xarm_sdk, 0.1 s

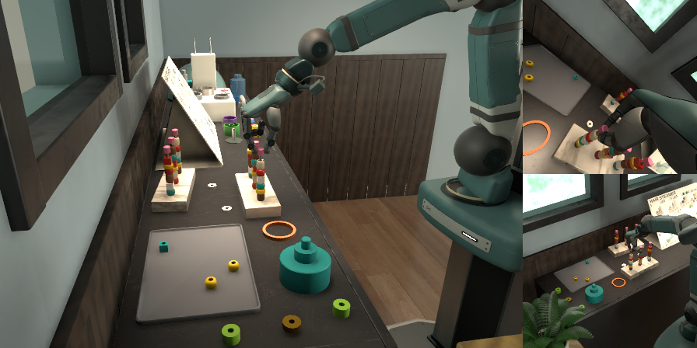R 542 -124 155, 0 0 -100, 96 -27 0, 2, tips 15 34 124, 16 58 125, 7 44 68. Base. Camera 802 690 454, -28 -88 -39, -95 31 0
arm.set_servo_cartesian([541.8, -124.1, 154.9, 179.8, 0.2, 74.1])
arm.set_gripper_position(15)
arm.move_thumb(14.8, 34.5, 124.1)
arm.move_index(15.9, 58.4, 125.4)
arm.move_middle(6.5, 44.0, 67.7)
base.move(0.0, 0.0, 0.0)

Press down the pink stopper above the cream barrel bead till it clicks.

arm.set_servo_cartesian([541.8, -124.1, 154.2, 179.8, 0.2, 74.0])
arm.set_gripper_position(2)
arm.move_thumb(16.0, 43.9, 121.4)
arm.move_index(17.2, 49.9, 122.9)
arm.move_middle(6.5, 43.9, 66.1)
